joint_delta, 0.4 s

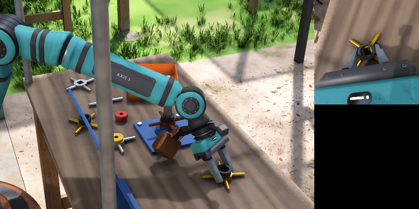R joints 35 17 92 -21 42 -142, 742 -541 16, 27 -48 -84, -87 -48 0, 47. Camera 103 -1528 951, 34 78 -52, 92 -40 1

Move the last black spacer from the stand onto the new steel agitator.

R500501500500500500513
